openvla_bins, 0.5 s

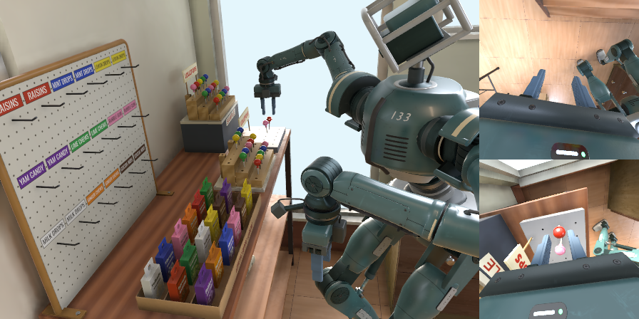R 129 -212 1726, 9 89 44, 97 2 -24, 33. L 169 218 803, 9 89 44, 42 -43 80, 53. Base. Camera 686, -9 -89 -44

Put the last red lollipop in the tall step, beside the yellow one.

131 151 139 128 128 128 77 128 128 128 128 128 128 122 128 128 128
